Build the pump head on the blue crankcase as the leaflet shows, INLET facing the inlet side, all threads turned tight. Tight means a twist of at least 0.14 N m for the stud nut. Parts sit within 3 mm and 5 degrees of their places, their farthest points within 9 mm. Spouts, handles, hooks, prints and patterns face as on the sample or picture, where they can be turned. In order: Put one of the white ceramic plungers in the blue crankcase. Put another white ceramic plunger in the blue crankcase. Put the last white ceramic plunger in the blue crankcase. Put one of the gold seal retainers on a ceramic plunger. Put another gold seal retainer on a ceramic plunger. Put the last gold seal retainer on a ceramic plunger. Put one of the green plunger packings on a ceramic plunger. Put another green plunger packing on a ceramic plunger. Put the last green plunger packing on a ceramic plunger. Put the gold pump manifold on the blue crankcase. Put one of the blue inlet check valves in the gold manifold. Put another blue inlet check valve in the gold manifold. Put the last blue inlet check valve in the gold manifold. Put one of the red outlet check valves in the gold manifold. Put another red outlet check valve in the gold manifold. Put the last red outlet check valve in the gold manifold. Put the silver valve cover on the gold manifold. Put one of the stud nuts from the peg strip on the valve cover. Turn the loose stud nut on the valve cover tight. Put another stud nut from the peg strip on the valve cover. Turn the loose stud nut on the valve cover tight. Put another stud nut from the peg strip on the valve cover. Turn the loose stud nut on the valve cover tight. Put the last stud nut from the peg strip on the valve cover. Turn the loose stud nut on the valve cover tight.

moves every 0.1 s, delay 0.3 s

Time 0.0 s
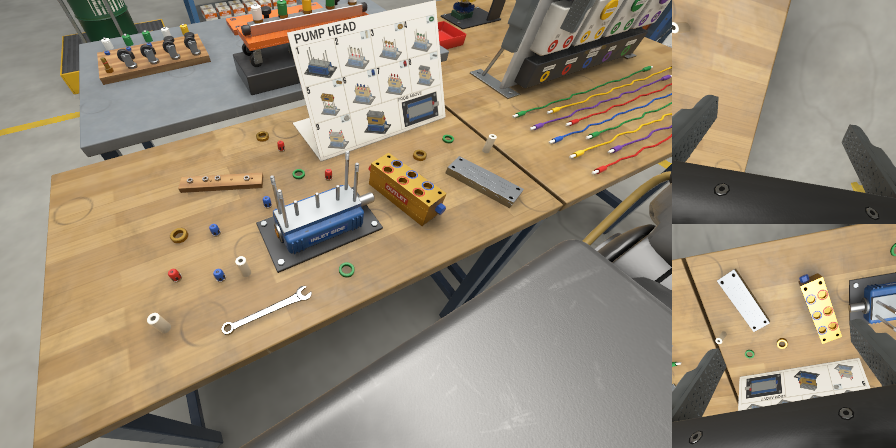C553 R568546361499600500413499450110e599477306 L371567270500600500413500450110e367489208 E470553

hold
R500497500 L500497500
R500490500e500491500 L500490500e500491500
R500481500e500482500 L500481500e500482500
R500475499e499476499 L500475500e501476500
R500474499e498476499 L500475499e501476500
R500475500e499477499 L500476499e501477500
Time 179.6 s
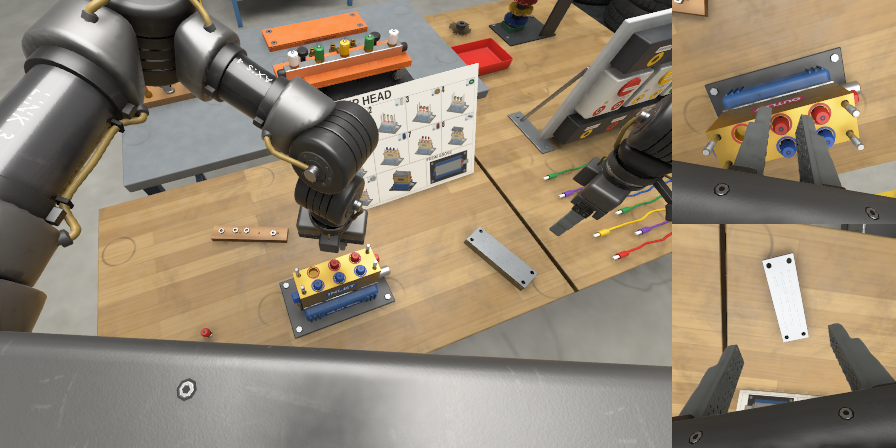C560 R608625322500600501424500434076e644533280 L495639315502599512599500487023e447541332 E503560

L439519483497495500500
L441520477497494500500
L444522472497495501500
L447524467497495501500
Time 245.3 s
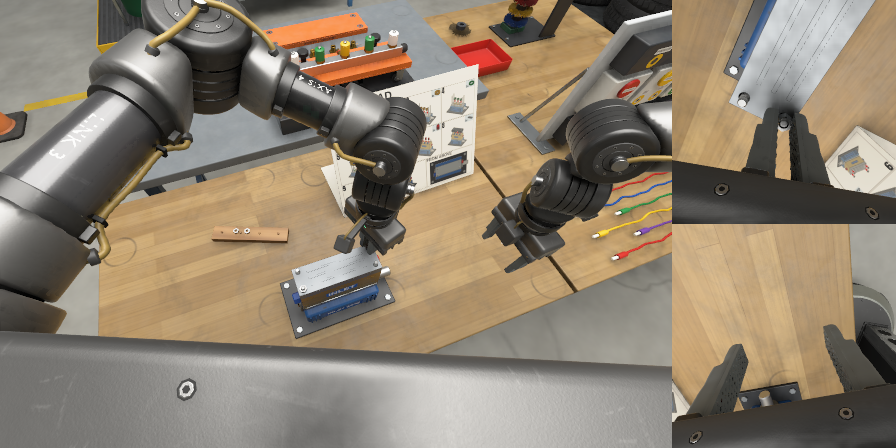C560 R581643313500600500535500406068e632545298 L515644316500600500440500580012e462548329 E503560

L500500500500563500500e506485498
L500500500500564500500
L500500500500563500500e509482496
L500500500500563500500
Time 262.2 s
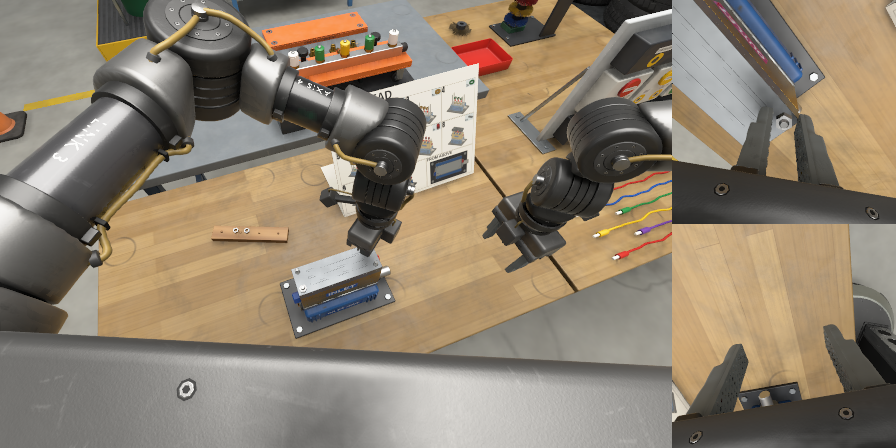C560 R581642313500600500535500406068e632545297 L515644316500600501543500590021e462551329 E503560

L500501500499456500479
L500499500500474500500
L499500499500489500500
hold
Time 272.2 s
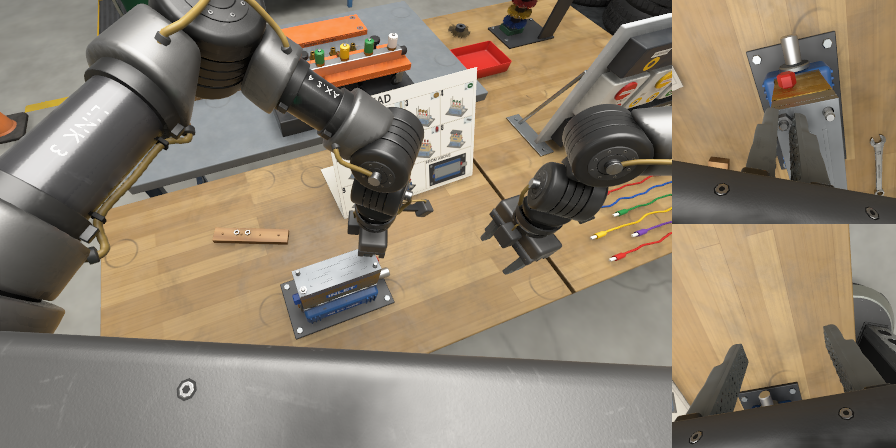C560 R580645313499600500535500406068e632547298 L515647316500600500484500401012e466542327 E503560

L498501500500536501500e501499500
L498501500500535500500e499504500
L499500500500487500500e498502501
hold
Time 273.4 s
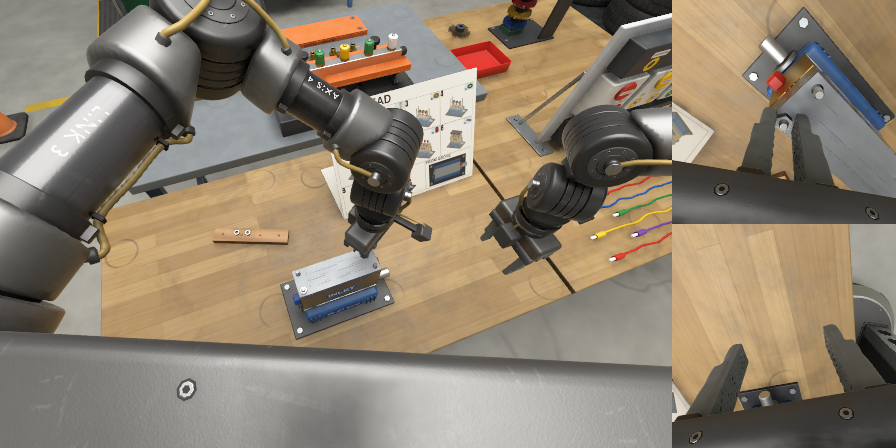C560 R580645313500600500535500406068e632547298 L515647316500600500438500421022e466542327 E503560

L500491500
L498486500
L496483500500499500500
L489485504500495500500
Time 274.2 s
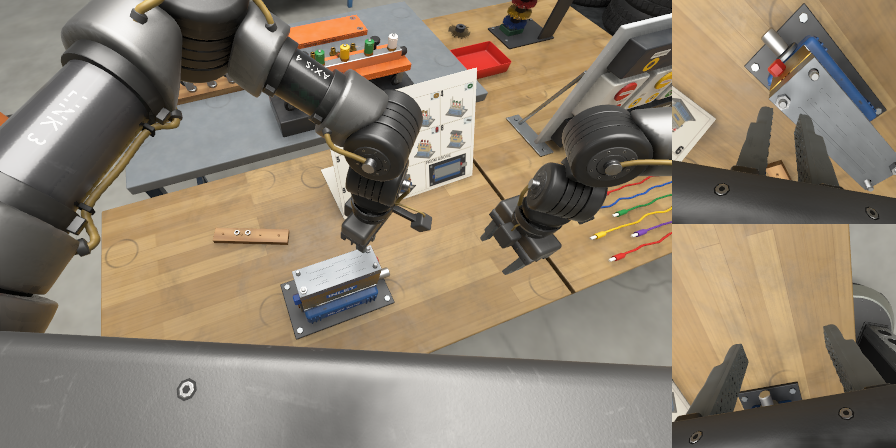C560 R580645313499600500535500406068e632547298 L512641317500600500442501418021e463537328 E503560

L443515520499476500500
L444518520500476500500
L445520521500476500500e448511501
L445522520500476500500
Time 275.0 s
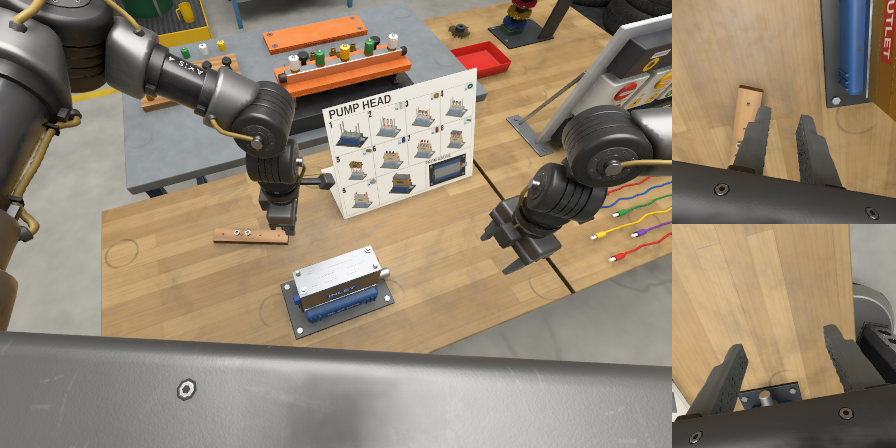C560 R580645313499600500535500406068e632547298 L471651333501600500501500400024e425544332 E503560

L456528516500481500500
L464527513501484500500
L473526510501488500500
L481523507500492500500
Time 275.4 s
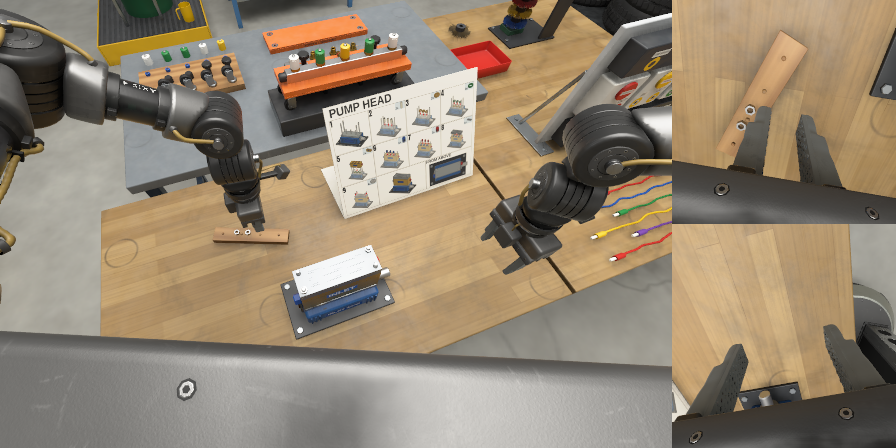C560 R581645313500600500535500406068e632547298 L450662340500600500532500405024e406554328 E503560

L489517504500496500500
L495511502500498500500
L499505501
hold
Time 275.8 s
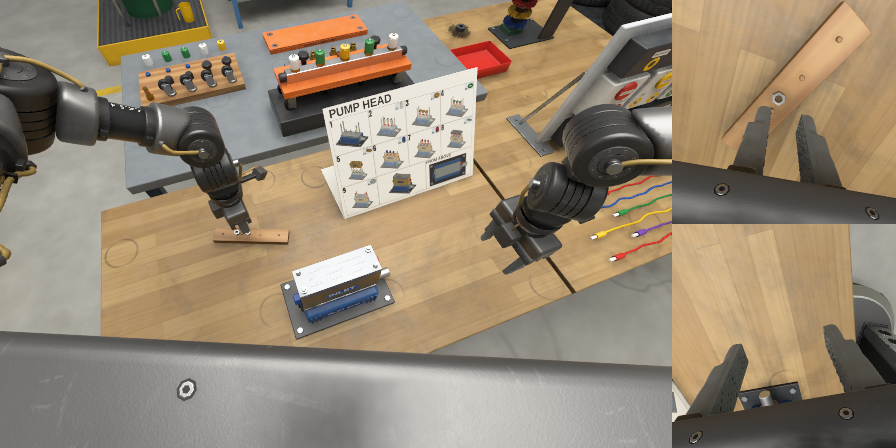C560 R581645313500600500535500406068e632547298 L440673344500600500546500411024e399561325 E503560

hold
hold
hold
hold
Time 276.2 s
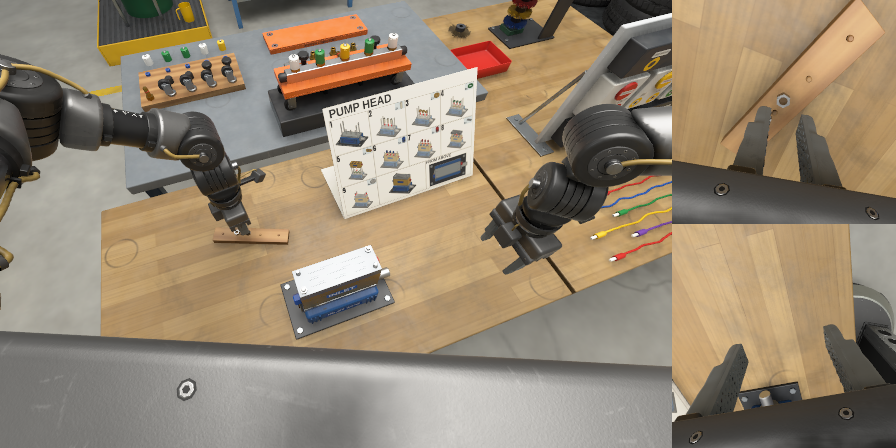C560 R581645313500600500535500406068e632547298 L439675345500600500547500412024e398563324 E503560

L501500500
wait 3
L500502500500499500500
L500506500501497500500
L501510501501492500500
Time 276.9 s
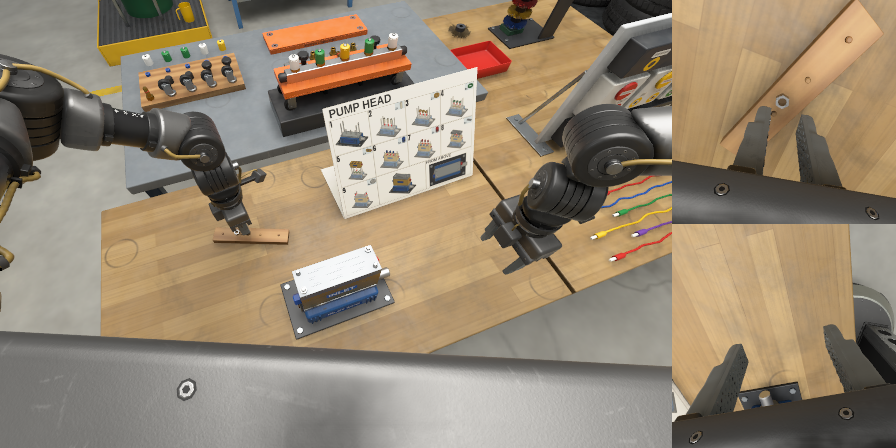C560 R581645313500600500535500406068e632547298 L439675345500600500547500412024e399563324 E503560

L502513502500489500500
L502514503500490500500
L501514502500493500500
L501512501
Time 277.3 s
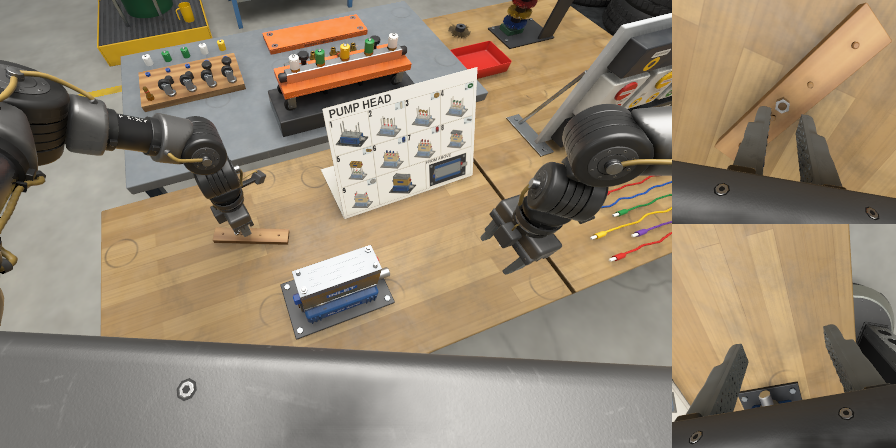C560 R581645313500600500535500406068e632547298 L440678345500600501554500416024e399566324 E503560

L500509500500499500500
L500505500
hold
hold
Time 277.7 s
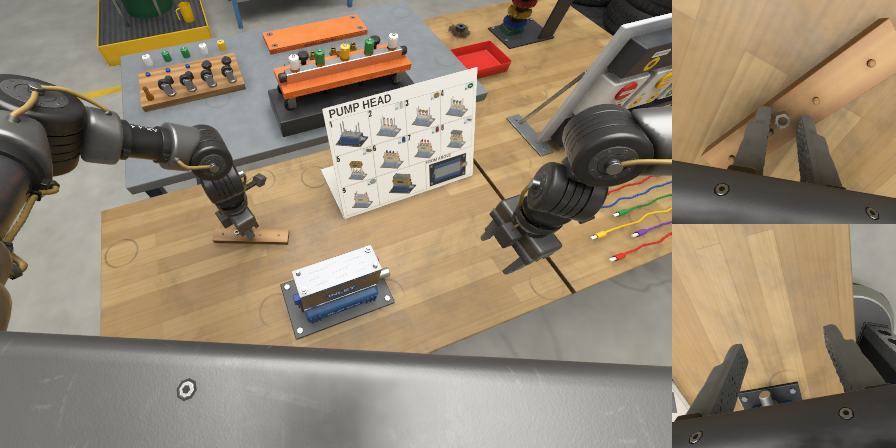C560 R581645313500600500535500406068e632547298 L440683345500600500560500420024e401570323 E503560

L500500500500500500476
hold
hold
hold
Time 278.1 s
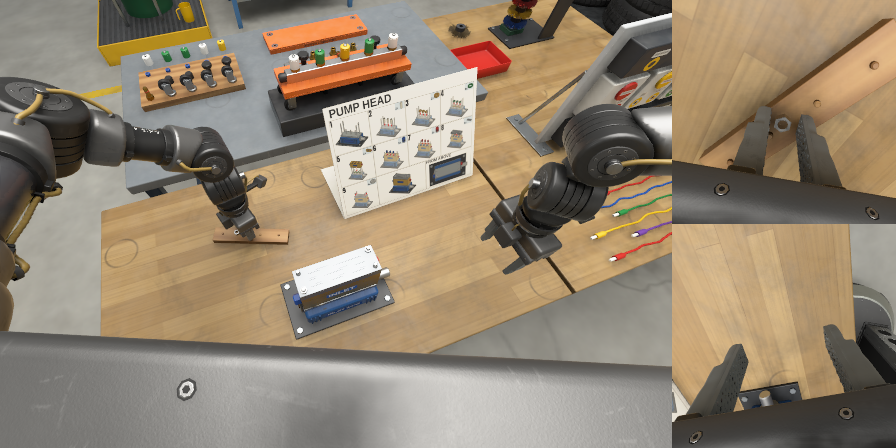C560 R581645313500600500535500406068e632547298 L440684346500600500561500420024e402571323 E503560

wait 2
L500494499
L500487499500499500500
L503478498500496500500
L508472496500491500500
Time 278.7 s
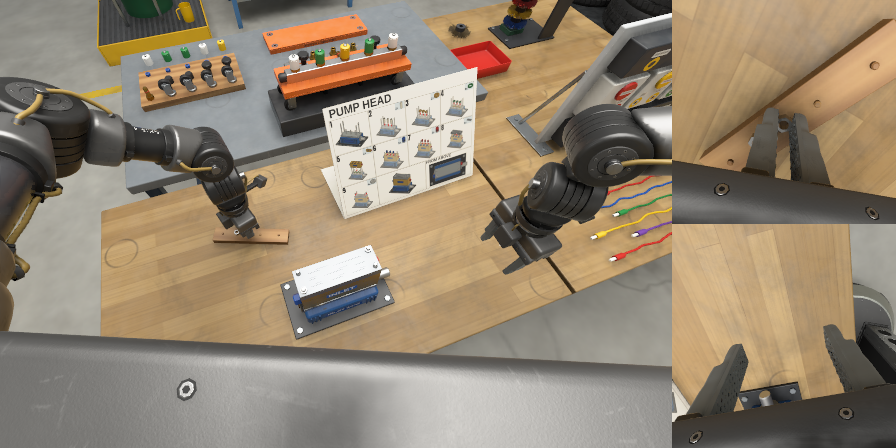C560 R581645313500600500535500406068e632547298 L440684345500600500561500420012e402571323 E503560

L517469492500482500500
L526467488500472500500e507485506
L532468484500465500500
L534471483499462500500
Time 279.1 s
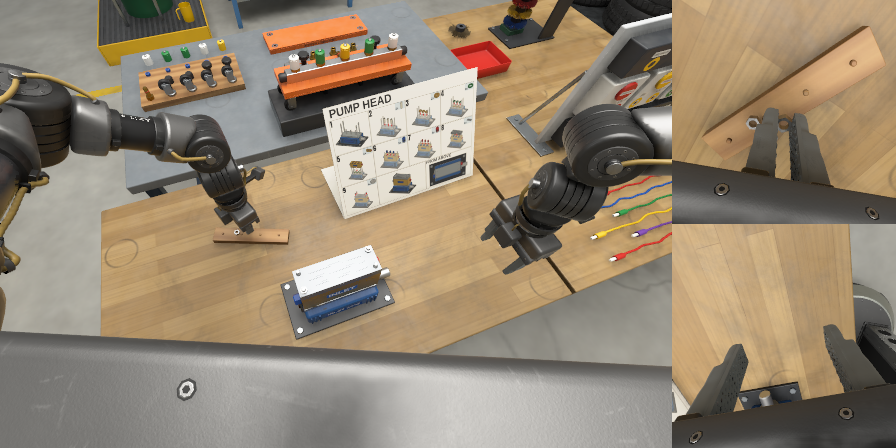C560 R581645313500600500535500406068e632547298 L442674344500600501567500426012e400567324 E503560

L536474482499461500500
L536475483500460500500
L536477483500460500500e526495508
L536479482499460500500e532486510
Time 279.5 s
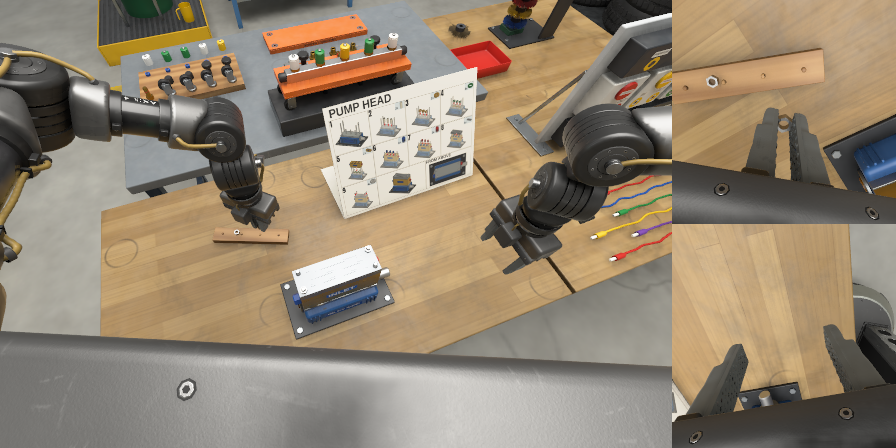C560 R580645313500600500535500406068e632546298 L455662338500600501594500467012e403562326 E503560

L536480482499460500500e536481510
L536481482500460500500e539478509
L536482482500459500500e540479507
L536483482500459500500e539481504
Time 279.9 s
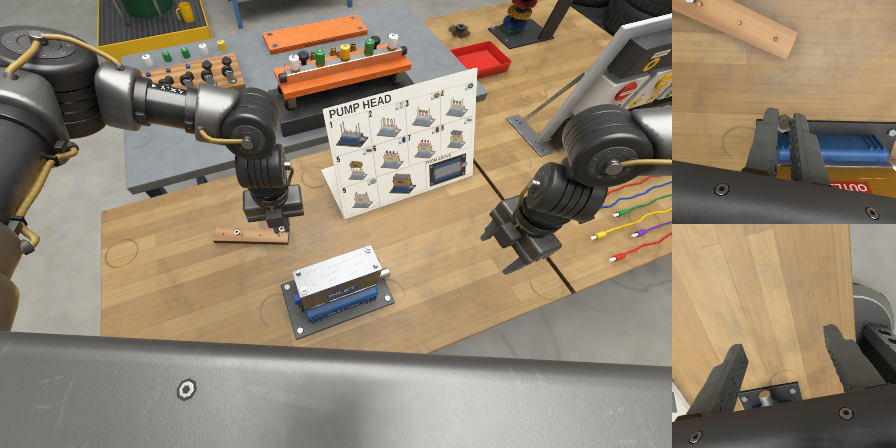C560 R581645313500600500535500406068e632547298 L470653331500600500598500522012e414559330 E503560

L535484482500460500500e537486502
L536485483500460499500e539484501
L535488482500460499500e537488499
L536486483500460500500e538489496
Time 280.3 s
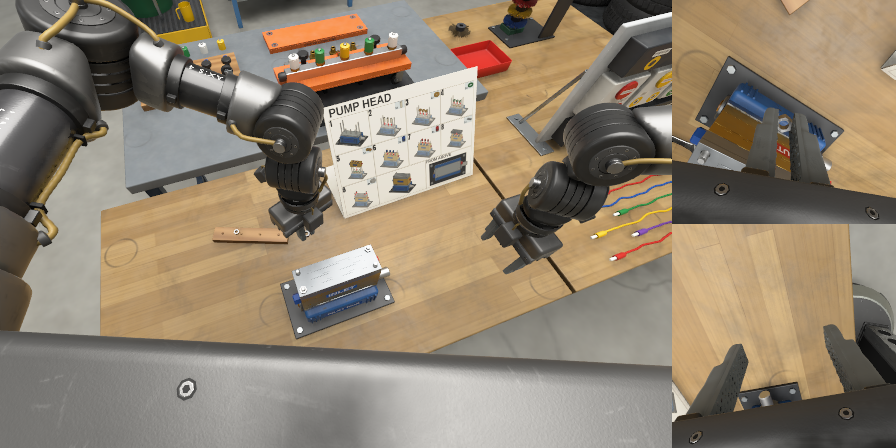C560 R580645313499600500535500406068e632547297 L485646324499600501570500571012e429551332 E503560

L535489483499460500500e538487495
L536491482499460500500e539491493
Re500498500 L535494483500460500500e536499492
L533497483500463499500
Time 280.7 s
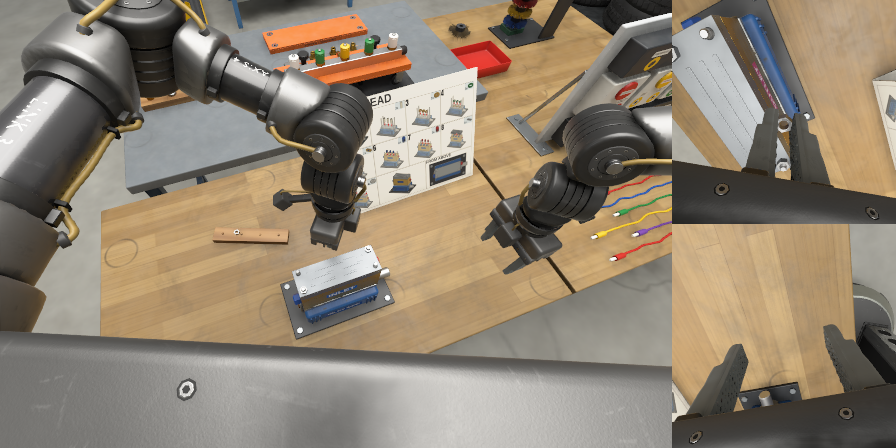C560 R581645313500600500535500406068e632546298 L499640317499600501522499598012e445545332 E503560

L529502486500467499500
L523507489500474500500
L515511493500483500500
L507511496501492499500
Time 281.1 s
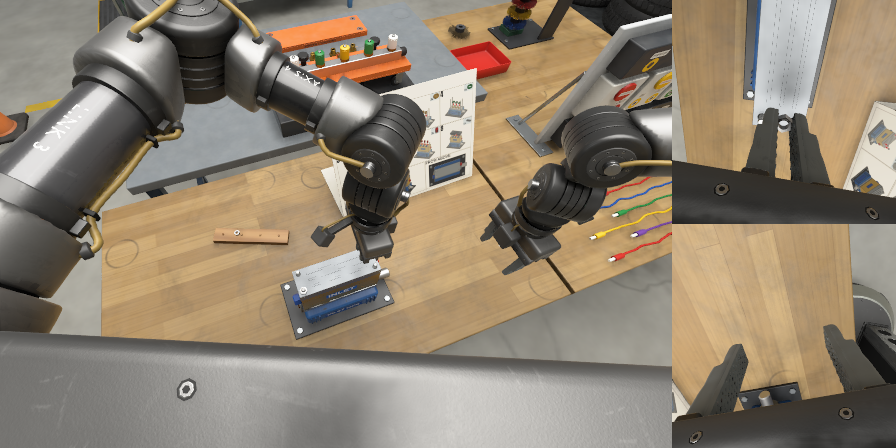C560 R580646313500600500535500406068e632547298 L513638310500600500469500595012e460545329 E503560

L502507498501497500500
L499503500500499500500
hold
hold
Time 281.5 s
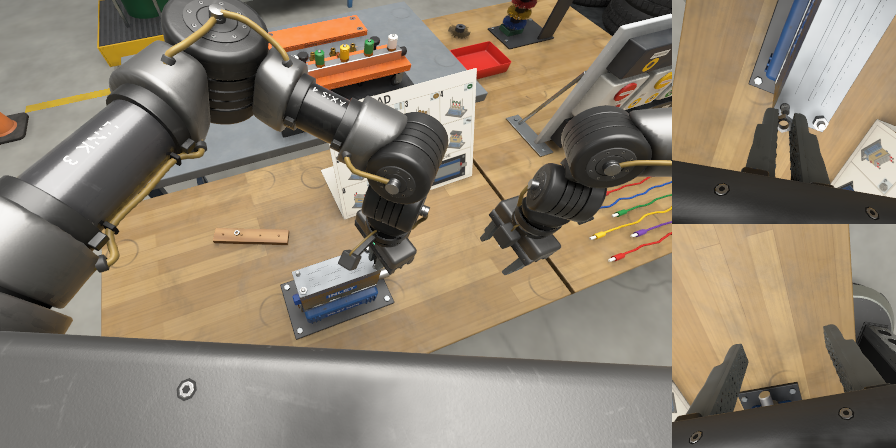C560 R580646313500600500535500406068e632547298 L519642307500600501449499586012e467550327 E503560

hold
L500501500
L499503500
L498505499
L498505500
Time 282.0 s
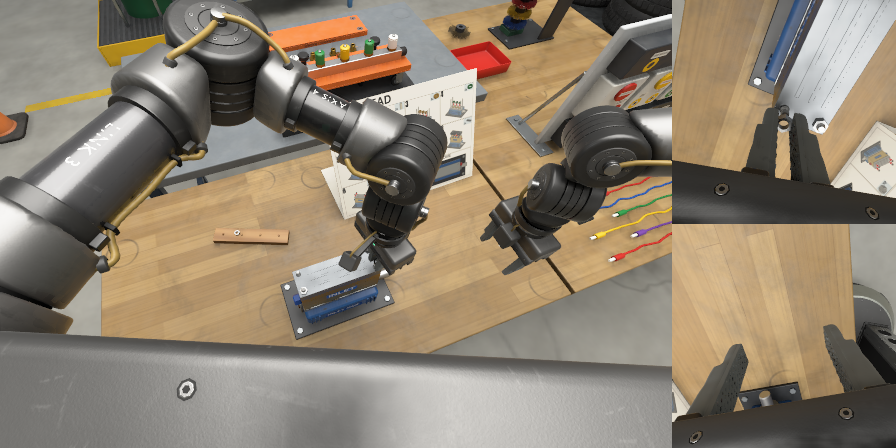C560 R581646313500600500535500406068e632547298 L519643307500600500449500586012e467551327 E503560

L499505500
L499506500
L500506500
L500506500
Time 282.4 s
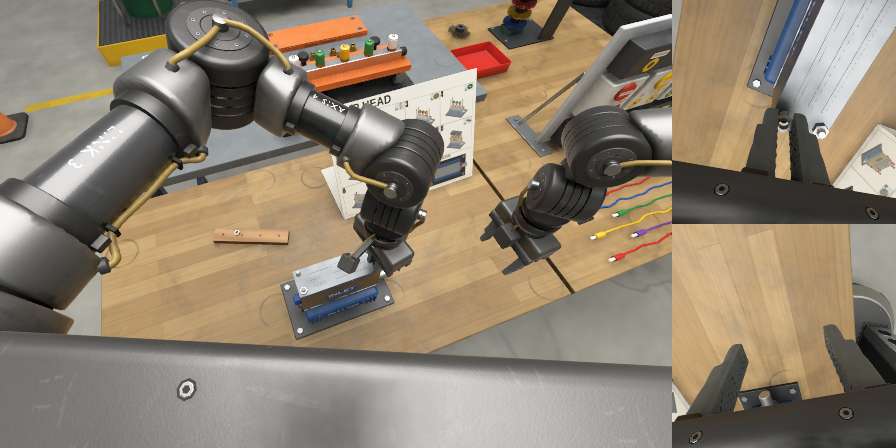C560 R581646313500600500535500406068e632547298 L518645307500600500449500586012e467552327 E503560

L500506500
L500500500
hold
hold
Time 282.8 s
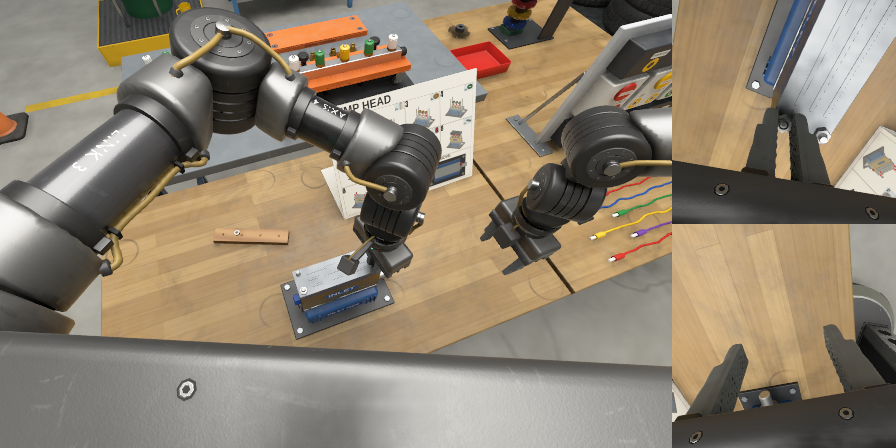C560 R581646313500600500535500406068e632547298 L518647307500600500449500586012e467554327 E503560

hold
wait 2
L499500500500525500500
L499500500500550500500
L499500500500562500500e506485499
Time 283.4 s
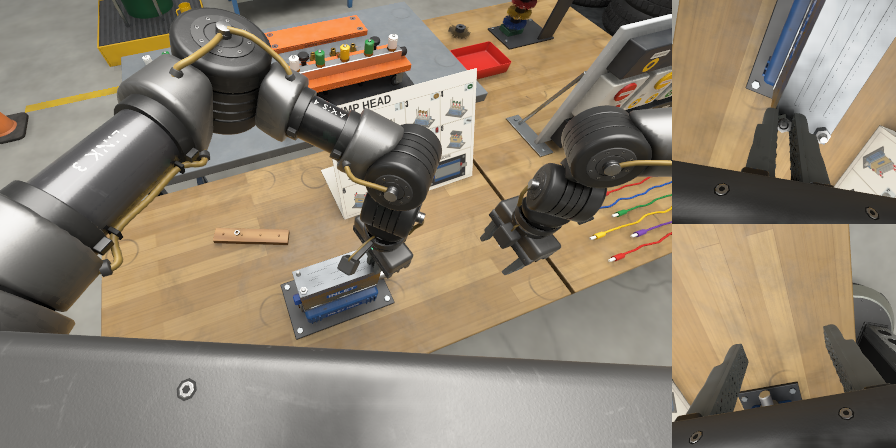C560 R581646313500600500535500406068e632547298 L518647307500600500449500586012e467554327 E503560

L500500499500563500500
L500500499500564500500
L500500499500564500500
L499500499500563500500e503493499
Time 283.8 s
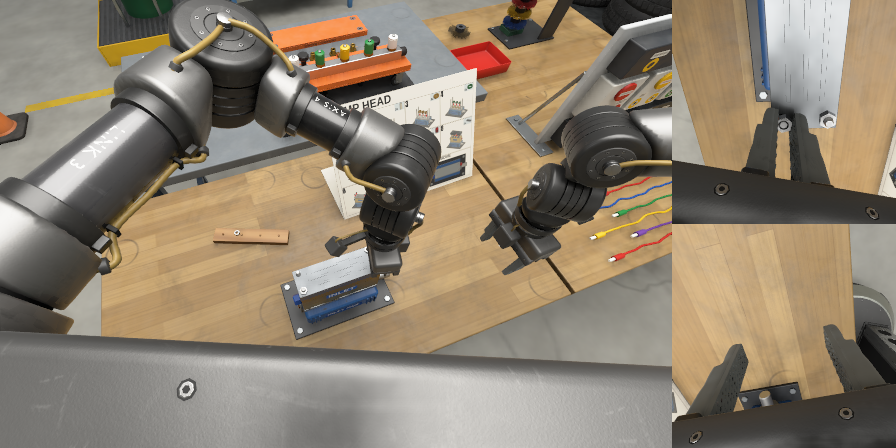C560 R580646313500600500535500406068e632547298 L518647307500600500501500600012e468550326 E503560

L499500498500563500500
L499500498500563500500e501500499
L499500498500564500500e500501500
L499500498500563500500e498505501
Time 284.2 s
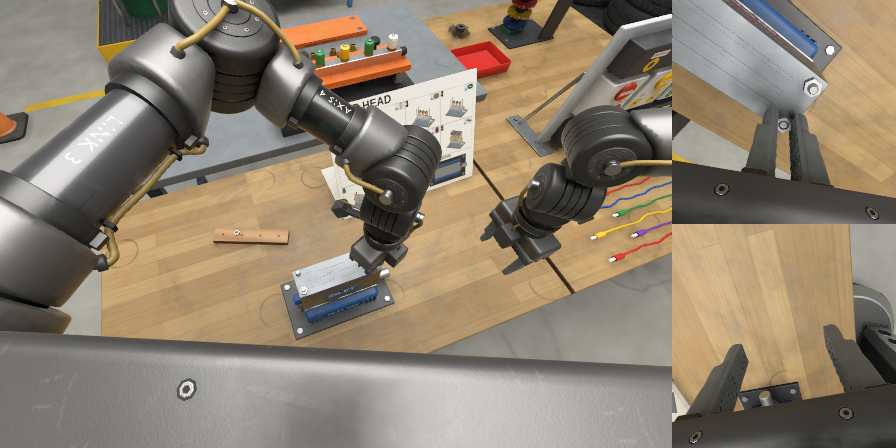C560 R580646313500600500535500406068e632547298 L518647307500600500580500561012e470546326 E503560

L498500498500564501500
L498500498500563501500e500503501
L498500498500564501500
L498500498500565501500e500502501
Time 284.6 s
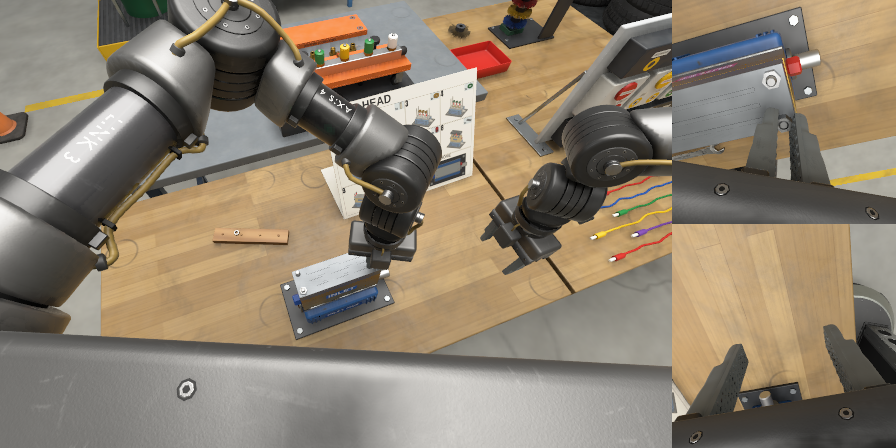C560 R580646313499600500535500406068e632547297 L518647307500600500597500476012e470545325 E503560

L497500498500565501500
L497500499500563501500e499502501
L497500499500564501500e500500501
L497500499500564501500e499504501
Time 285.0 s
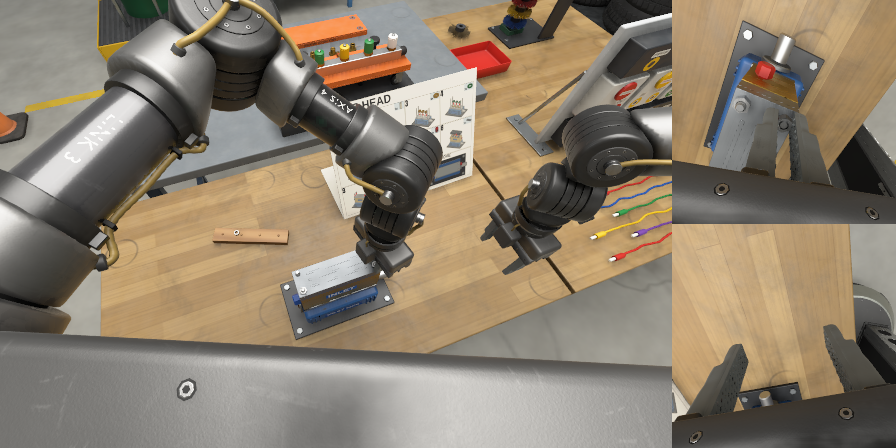C560 R580645313499600500535500406068e632547297 L519646307500600500542500409012e470545325 E503560

L497500499500564501500
L497500500500563501500
L497500500500562501500e500501500
L498500500500556501500
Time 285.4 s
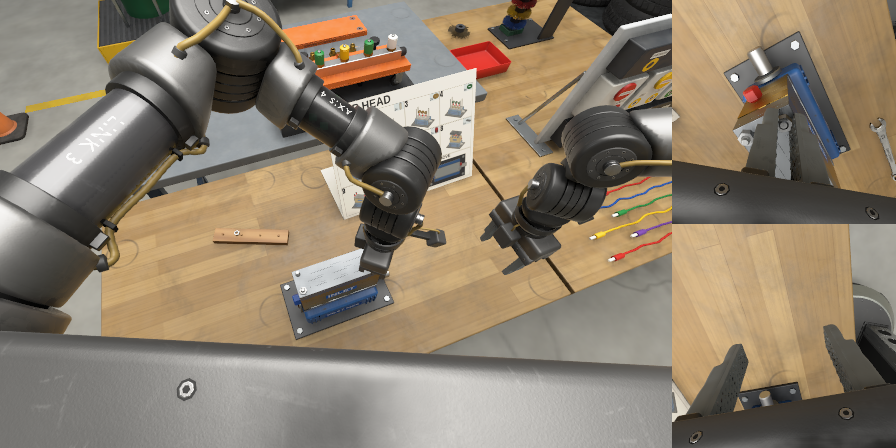C560 R580646313499600500535500406068e632547298 L519647307500600500455500411012e470546326 E503560

L498500500500545500510
L498500500500526500509
hold
L500500500500502501500
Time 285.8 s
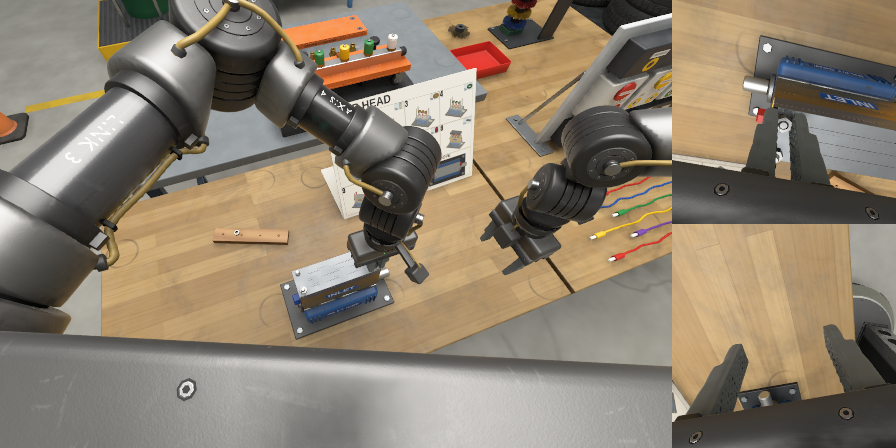C560 R580646313499600500535500406068e632547298 L518647307500600500403500476012e470545326 E503560

L500500500500496501500
L500500500500475500500
L500500500500452499500
L500500500500439499500
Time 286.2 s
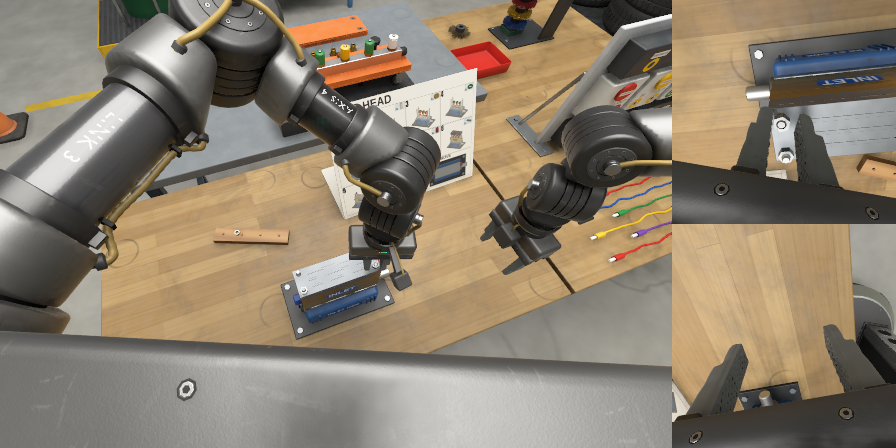C560 R581646313500600500535500406068e632547298 L518647307500600500400500499021e471543325 E503560

L499499500500436500500
L500500500500436500500
L500500500500436500500
L500500500500436500500e499510500
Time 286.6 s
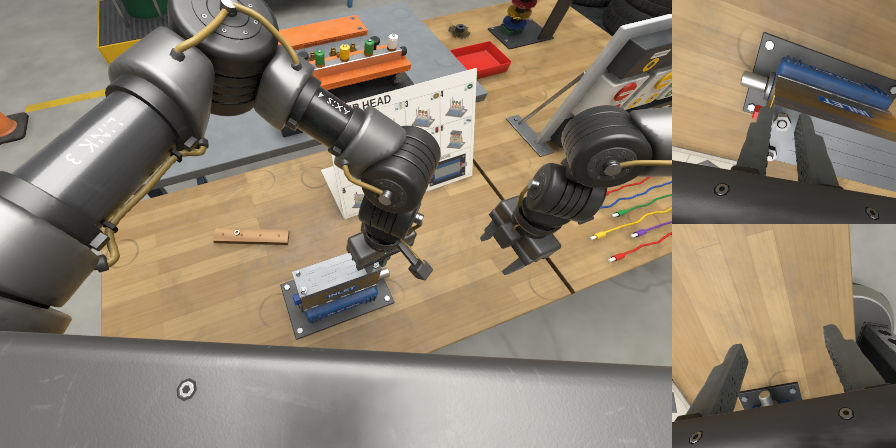C560 R580646313500600500535500406068e632547298 L518647307500600500416500446021e469548326 E503560

L500500500500436500500e500502500
L500500500500436500500
L499500500500437500500e500498500
L499500500500436500500
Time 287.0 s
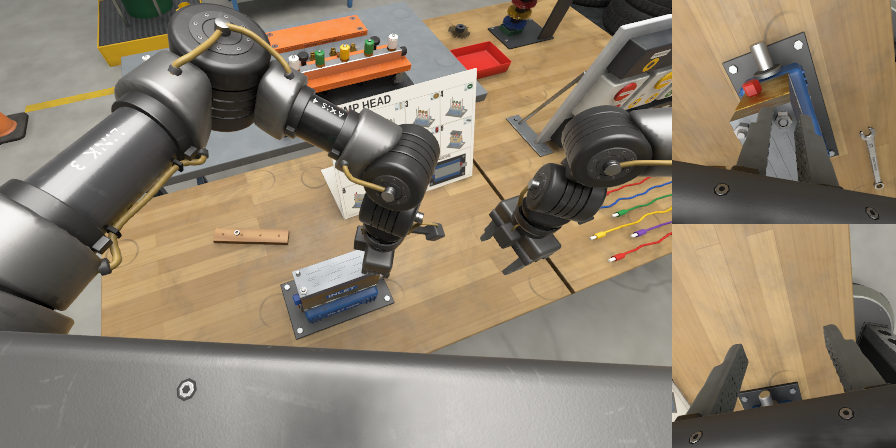C560 R580646313500600500535500406068e632547298 L518647307500600500489500401021e466553327 E503560

L500500499500437500500e504497499
L500500499500437500500
L500499500500436500500e501496500
L500500500500436500500e500499500
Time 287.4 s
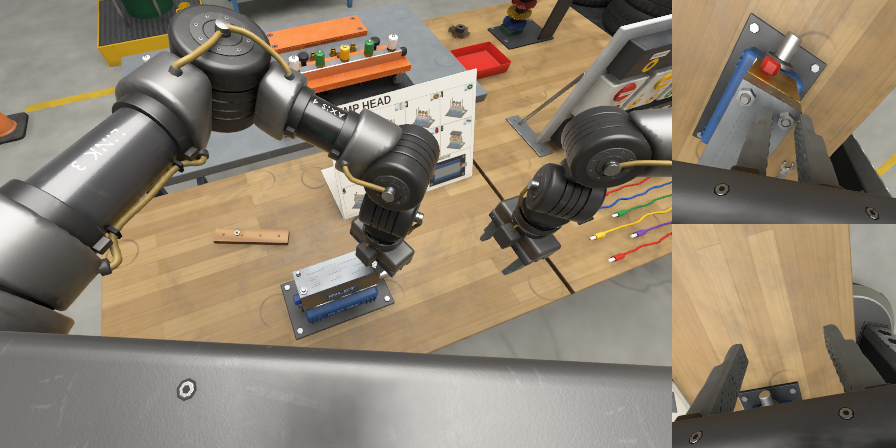C560 R581646313500600500535500406068e632547298 L518647307500600500571500430021e466554327 E503560

L500500500500437500500e500499500
L500500500500436500500e500498500
L499500500500436500500
L500500500500437500500e500498500
